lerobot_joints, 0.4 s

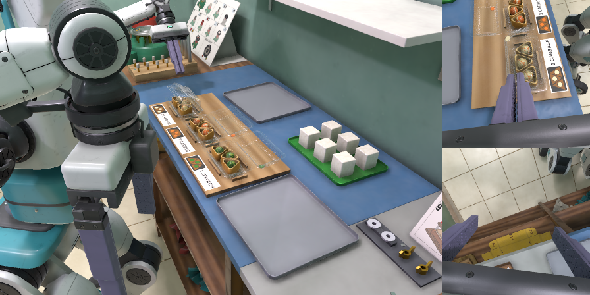R joints -5 120 31 106 -54 103 -150, 342 -376 262, 0 0 -100, 0 100 0, 128. L joints 102 121 -85 91 -55 102 -81, 230 538 130, 31 -56 -77, -87 -49 0, 4. Torso joints 257. Base. Camera 485 -688 616, -8 83 -55, 100 8 -1
{"right_j1.pos": -5.4, "right_j2.pos": 119.7, "right_j3.pos": 31.5, "right_j4.pos": 105.6, "right_j5.pos": -53.8, "right_j6.pos": 102.9, "right_j7.pos": -150.2, "right_grip.pos": 100, "left_j1.pos": 101.8, "left_j2.pos": 121.1, "left_j3.pos": -85.3, "left_j4.pos": 91.4, "left_j5.pos": -54.8, "left_j6.pos": 102.3, "left_j7.pos": -81.2, "left_grip.pos": 3, "t1.pos": 256.7, "forward.pos": 0.0, "left.pos": 0.0, "turn_left.pos": 0.0}

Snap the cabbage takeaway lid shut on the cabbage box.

{"right_j1.pos": -5.4, "right_j2.pos": 119.6, "right_j3.pos": 31.3, "right_j4.pos": 105.9, "right_j5.pos": -54.0, "right_j6.pos": 102.8, "right_j7.pos": -150.1, "right_grip.pos": 100, "left_j1.pos": 103.5, "left_j2.pos": 125.2, "left_j3.pos": -89.6, "left_j4.pos": 108.9, "left_j5.pos": -54.8, "left_j6.pos": 92.4, "left_j7.pos": -71.7, "left_grip.pos": 5, "t1.pos": 258.5, "forward.pos": 0.0, "left.pos": 0.0, "turn_left.pos": 0.0}
